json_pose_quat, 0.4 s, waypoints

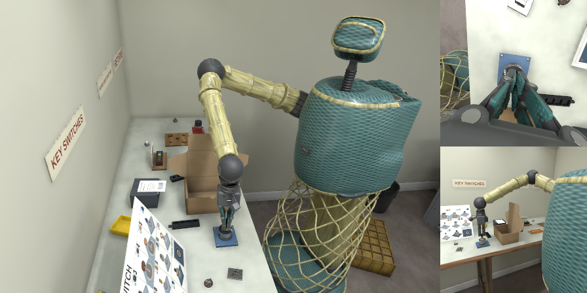R 662 142 94, 0 0 -100, 91 -42 0, 5. Base. Camera 1048 806 850, -40 -77 -50, -90 43 5
{"arm": {"position": [0.662, 0.142, 0.094], "rotation": [0.001, -0.842, -0.540, -0.001], "gripper": 0.005}, "base": [0.000, 0.000, 0.000]}

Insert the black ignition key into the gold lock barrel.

{"arm": {"position": [0.662, 0.142, 0.091], "gripper": 0.000}}
